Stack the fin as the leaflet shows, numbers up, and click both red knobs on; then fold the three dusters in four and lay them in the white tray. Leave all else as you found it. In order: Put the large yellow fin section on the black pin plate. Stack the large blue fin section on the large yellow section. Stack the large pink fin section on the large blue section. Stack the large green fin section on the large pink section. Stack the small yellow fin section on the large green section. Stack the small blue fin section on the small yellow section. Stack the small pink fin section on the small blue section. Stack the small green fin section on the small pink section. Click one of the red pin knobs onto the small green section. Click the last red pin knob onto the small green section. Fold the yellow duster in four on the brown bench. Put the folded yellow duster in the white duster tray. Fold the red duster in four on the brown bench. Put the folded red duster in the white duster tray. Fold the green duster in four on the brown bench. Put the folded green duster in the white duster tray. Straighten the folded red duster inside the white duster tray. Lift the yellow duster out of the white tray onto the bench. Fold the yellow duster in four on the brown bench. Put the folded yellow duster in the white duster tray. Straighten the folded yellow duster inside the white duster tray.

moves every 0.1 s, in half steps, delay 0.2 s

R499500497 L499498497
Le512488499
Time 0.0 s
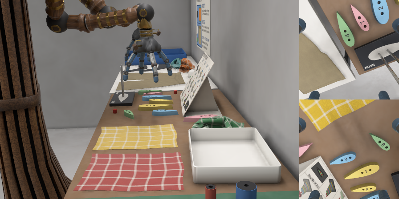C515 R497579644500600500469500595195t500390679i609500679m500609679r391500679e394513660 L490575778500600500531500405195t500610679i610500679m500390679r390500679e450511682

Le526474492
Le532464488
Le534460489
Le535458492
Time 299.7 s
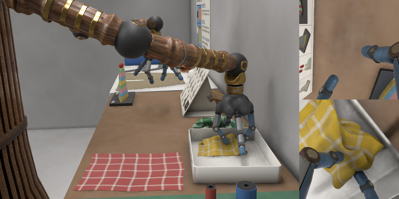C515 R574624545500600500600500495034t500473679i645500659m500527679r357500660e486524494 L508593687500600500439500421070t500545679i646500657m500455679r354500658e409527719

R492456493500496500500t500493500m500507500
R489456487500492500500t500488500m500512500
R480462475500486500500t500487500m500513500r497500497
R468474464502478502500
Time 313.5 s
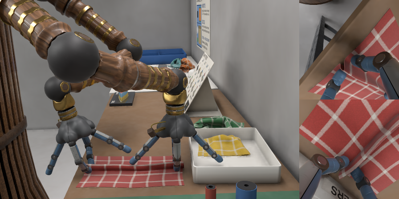C515 R518630510500600500502500600008t500487679i645500659m501515678r358500661e458527432 L445630515528596499509498600020t500518679i646500658m499478678r354500657e478545604

Rt500506499m500495500 Lt500495500m501504500
Rt500507500m499499500 Lt500495500m501504500
Rt500510498m499492496 Lt500495500m501504500
Rt500517489i498500502m499477486r500500499 Lt500495500m501504500
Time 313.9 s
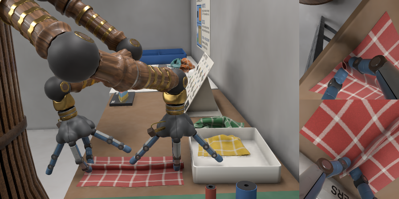C515 R518630511500600500502500600001t500491680i645500659m501511680r358500661e458527432 L445630516528596499509498600009t500512679i646500658m499483679r354500657e478545604

Rt500524481i494500505m499464475r504500503 Lt500495500m501504500
Rt500527479i490500508m499460471r507500505 Lt500494501m501505500
Ri491500507m499462472r506500504 Lt500495500m501503499
Ri492500506r504500502 Lt500487492i497500503m501517490r504500503
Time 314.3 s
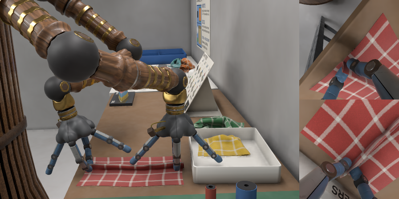C515 R518630510500600500502500600000t500492681i643500660m501511680r361500664e458527432 L444630516528596499509498600001t500507680i646500658m499486679r354500657e478545603

Ri492500506 Lt500477486i493500506m501531480r507500506
Ri492500505r498500499 Lt500471481i493500506m501539472r508500506
Ri495500503 Li492500506r508500506
Li492500506r508500506
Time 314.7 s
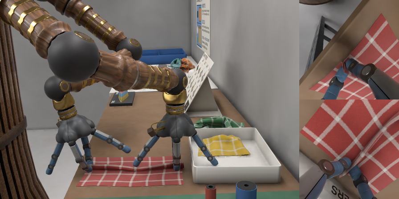C515 R518630510500600499502501600000t500492681i633500668m501510679r374500673e458527432 L444630515528596499509498600000t500505681i643500660m499485680r357500660e478545603

Ri496500502 Li492500506r508500505
Ri495500503 Li492500505r508500505
Ri495500503 Li492500505r508500505
Ri496500502 Li493500504r508500505
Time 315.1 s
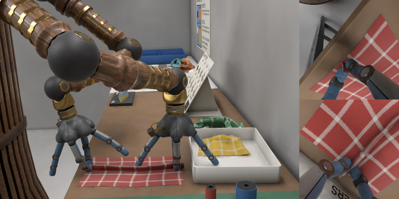C515 R518630510500600499502501600000t500492681i627500672m501510679r371500671e458527432 L444630515528596499509499600000t500505681i634500668m499485680r367500667e478545604

Li492500504r509500505
Lr509500504
Ri498500501 Li494500503r508500504
Ri497500501 Li494500503
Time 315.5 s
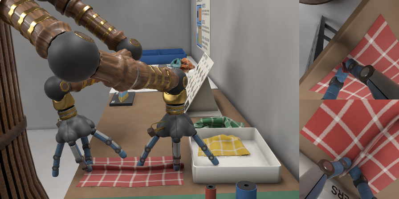C515 R518630510500600499502501600000t500492681i621500675m501510679r371500671e458527432 L444630515528596499509499600000t500505681i624500673m499485680r377500673e478545604

hold
hold
Ri498500501
hold
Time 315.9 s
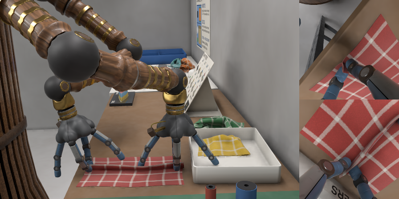C515 R518630510500600499502501600000t500492681i618500676m501510679r371500671e458527432 L444630515528596499509499600000t500505681i617500677m499485680r384500677e478545604

hold
Ri499500500
hold
hold
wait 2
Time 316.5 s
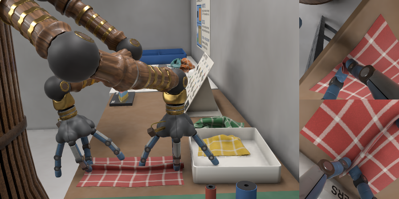C515 R518630510500600499502501600000t500492681i615500677m501510679r371500671e458527432 L444630515528596499509499600000t500505681i616500677m499485680r385500677e478545604

hold
hold
hold
hold
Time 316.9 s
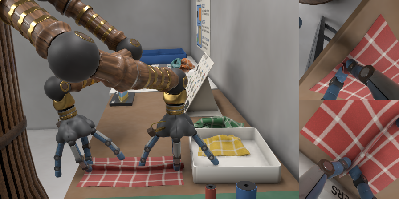C515 R518630510500600499502501600000t500492681i615500677m501510679r371500671e458527432 L444630515528596499509499600000t500505681i616500677m499485680r385500677e478545604

hold
hold
hold
hold
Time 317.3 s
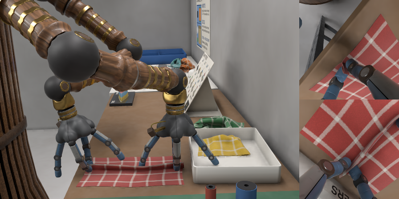C515 R518630510500600499502501600000t500492681i615500677m501510679r371500671e458527432 L444630515528596499509499600000t500505681i616500677m499485680r385500677e478545604

hold
hold
hold
hold
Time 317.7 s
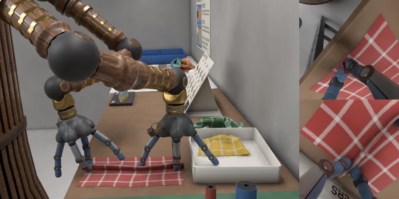C515 R518630510500600499502501600000t500492681i615500677m501510679r371500671e458527432 L444630515528596499509499600000t500505681i616500677m499485680r385500677e478545604

hold
hold
hold
hold
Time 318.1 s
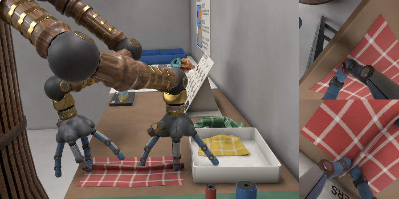C515 R518630510500600499502501600000t500492681i615500677m501510679r371500671e458527432 L444630515528596499509499600000t500505681i616500677m499485680r385500677e478545604

hold
hold
hold
hold
hold
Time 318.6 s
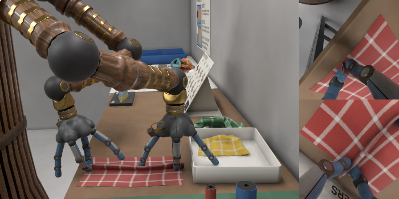C515 R518630510500600499502501600000t500492681i615500677m501510679r371500671e458527432 L444630515528596499509499600000t500505681i616500677m499485680r385500677e478545604

hold
R498500502 L500504502
R498496502 L500500502
R498490502 L500492502
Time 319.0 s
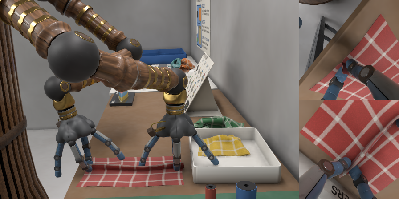C515 R518630510500600499502501600000t500491681i615500677m501510679r371500671e458527432 L444630515528596499509498600000t500505681i616500677m499485680r385500677e478545604

R498480502 L498484504
R498472504 L498474504t500477486i498500501m501532479r501500500
R498466504502502500500 L498468504t500483490i496500501m501524486r503500501
R498462506e506482494 L497464508t500485492i498500501m501522488r501500501
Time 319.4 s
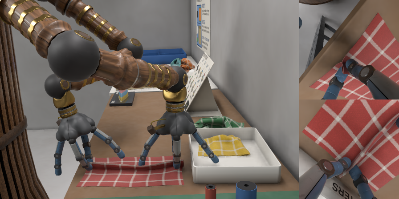C515 R518627510500600500502500600000t500491681i615500677m501510679r371500671e458526431 L445627516527596499509499600000t500505681i616500677m499485680r385500677e479545604

R497462510e512480499 L499462510
R499462516 L501462516i502500499r499500499
R501460520 L499462520r499500499e513482511
R500462524 L498464524t500483490m501523486e515482515
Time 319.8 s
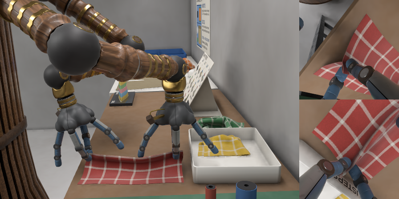C515 R518619512500600500503500600000t500491681i615500677m501510679r371500671e459522430 L445619517527596499509499600001t500505681i614500678m499485681r386500678e480543605

R498464526 L498466526t500485491m501522487
R498464530 L498466528t500482490m501525485
R500466530 L500466530t500480488i501500500m501528482r499500500
R502468530 L500468530t500477486m501531479
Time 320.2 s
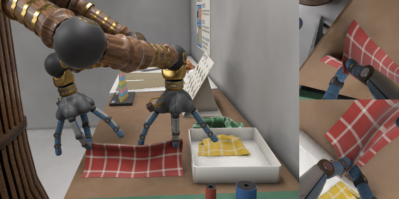C515 R518611517500600501503499600000t500491681i615500677m501510679r371500671e462519431 L445611522527596498510499600000t500505681i615500677m499485681r385500677e483539608

R500468532 L498470532t500475484m501535476e512484523
R500472534 L498474534t500472482m501538473e523466518
R500476536 L500478536t500474483i499500500m501536475r501500500e529452514
R499482538 L499482538t500477486m501531479e523464522
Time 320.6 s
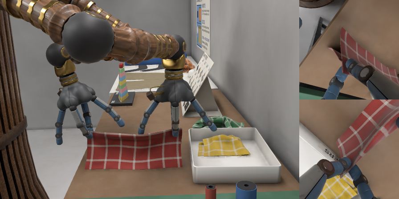C515 R519604524500600500503500600000t500491681i615500677m501510679r371500671e466517434 L445604529527596498510499600000t500505681i616500677m499485681r384500677e486537613

R499486540 L499486540t500480488i499500500m501528482r501500500e512480533
R499490544500500498500 L499490542t500485492i499500500m501521488e507488541
R499492546 L501492544e505488542
R499494546 L499494546i501500500e505490542
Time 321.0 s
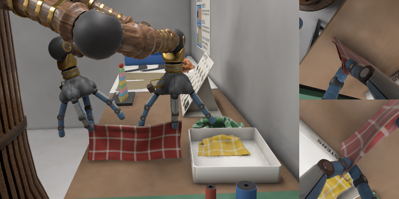C515 R519600532500600500503500600000t500491681i615500677m501510679r371500671e471516440 L445600537527596498510499600000t500505681i615500677m499485681r386500677e490529618

R501494544 L501494544r499500500e505488542
R501494540 L499496538
R500494534 L500496534
R498496528 L500496528
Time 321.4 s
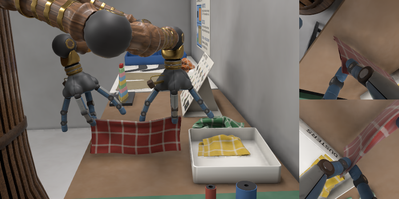C515 R520599542500600500503500600000t500491681i615500677m501510679r371500671e475516447 L446599547527596498509499600000t500505681i615500677m499485681r385500677e491527627

R499496520 L499498522
R497496514 L497498514
R497498508e507494511 L497498508
hold
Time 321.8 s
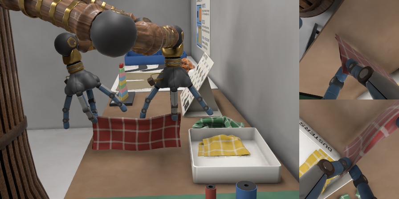C515 R520598547500600500503500600000t500491681i615500677m501510679r371500671e478517452 L446599553527596499509499600000t500505681i615500677m499485681r385500677e491526633

hold
hold
R498498502
hold
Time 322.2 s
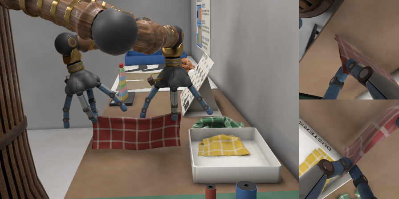C515 R520598548500600500503500600000t500491681i615500677m501510679r371500671e479516453 L446599553527596499509499600000t500505681i615500677m499485681r385500677e491525634

L498500500
hold
hold
hold
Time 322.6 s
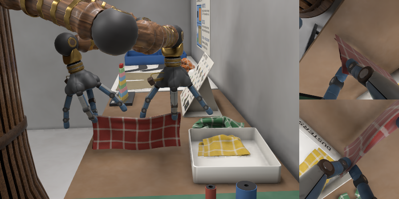C515 R520598548500600501503499600000t500491681i615500677m501510679r371500671e479516453 L446599553527596499509499600000t500505681i615500677m499485681r385500677e491525634

hold
hold
hold
hold
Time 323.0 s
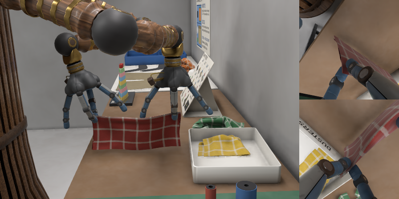C515 R520598548500600501503499600000t500491681i615500677m501510679r371500671e479516453 L446599553527596499509499600000t500505681i615500677m499485681r385500677e491525634

hold
hold
hold
hold
hold
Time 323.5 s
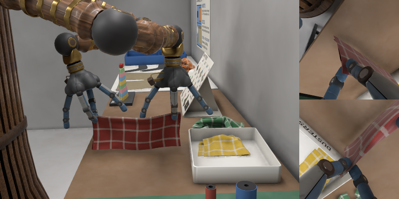C515 R520598548500600501503499600000t500491681i615500677m501510679r371500671e479516453 L446599553527596499509499600000t500505681i615500677m499485681r385500677e491525634

hold
hold
hold
hold
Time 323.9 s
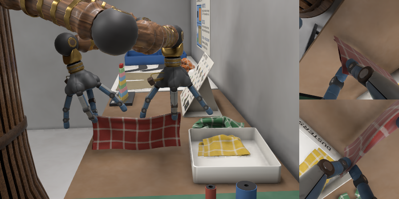C515 R520598548500600501503499600000t500491681i615500677m501510679r371500671e479516453 L446599553527596499509499600000t500505681i615500677m499485681r385500677e491525634

hold
hold
hold
hold
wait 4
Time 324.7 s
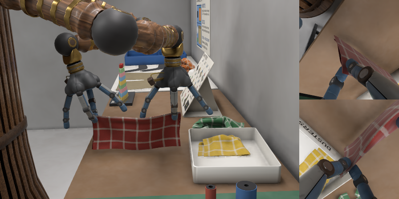C515 R520598548500600501503499600000t500491681i615500677m501510679r371500671e479516453 L446599553527596499509499600000t500505681i615500677m499485681r385500677e491525634

hold
hold
hold
hold
hold
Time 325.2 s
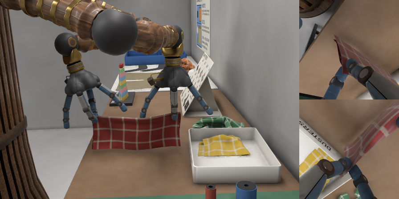C515 R520598548500600501503499600000t500491681i615500677m501510679r371500671e479516453 L446599553527596499509499600000t500505681i615500677m499485681r385500677e491525634

hold
hold
hold
hold
hold
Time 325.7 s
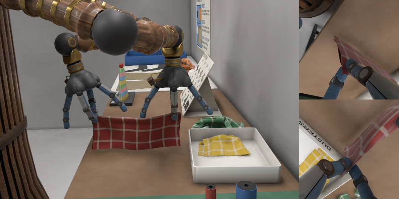C515 R520598548500600501503499600000t500491681i615500677m501510679r371500671e479516453 L446599553527596499509499600000t500505681i615500677m499485681r385500677e491525634

hold
hold
hold
hold
